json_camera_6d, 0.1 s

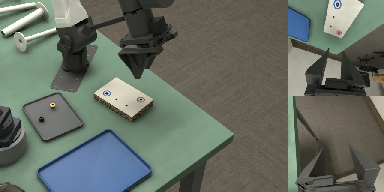R -46 296 550, 64 36 68, 56 37 -74, 75. L -7 -59 950, 32 83 45, 49 -56 67, 40. Camera 1513, 5 -73 -68
{"right": {"position": [-0.046, 0.296, 0.550], "rotation": [0.516, -0.856, -0.039, 0.564, 0.374, -0.736], "gripper": 0.075}, "left": {"position": [-0.007, -0.059, 0.950], "rotation": [-0.810, -0.005, 0.586, 0.489, -0.556, 0.672], "gripper": 0.040}}

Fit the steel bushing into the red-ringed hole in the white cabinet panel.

{"right": {"position": [-0.046, 0.296, 0.550], "rotation": [0.516, -0.856, -0.039, 0.564, 0.374, -0.736], "gripper": 0.075}, "left": {"position": [-0.009, -0.060, 0.952], "rotation": [-0.814, -0.015, 0.581, 0.489, -0.558, 0.670], "gripper": 0.040}}
